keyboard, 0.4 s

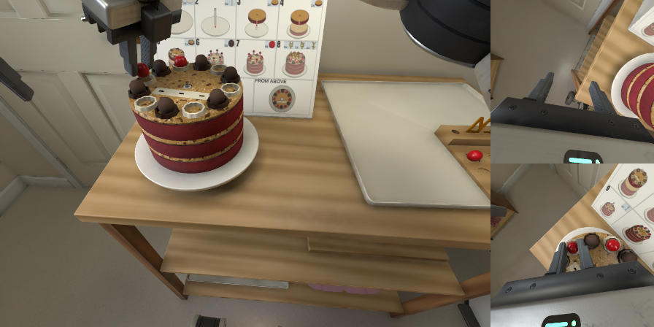R -173 154 358, -38 88 27, 57 0 82, 21. L -380 173 299, -4 97 26, 99 0 15, 68. Base. Camera 356, 0 74 67, 100 0 0

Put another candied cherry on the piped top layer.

R> f9 z15
